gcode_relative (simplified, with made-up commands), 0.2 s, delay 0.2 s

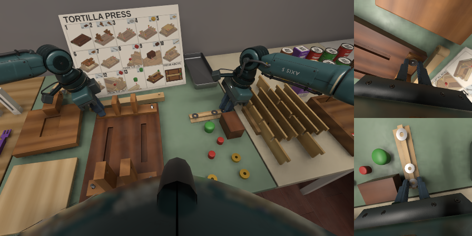R 536 -174 25, -4 20 -98, 98 21 0, 23. L 503 261 58, 8 -19 -98, 92 39 0, 23. Base. Head 0 51. Camera 105 0 504, 63 0 -78, 0 -100 0

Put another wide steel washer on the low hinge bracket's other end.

T1 G91 G1 X0.0 Y0.0 Z0.0 A0.0 B0.0 C0.0 S0.0
T2 G91 G1 X0.0 Y0.0 Z0.0 A0.0 B0.0 C0.0 S38.3
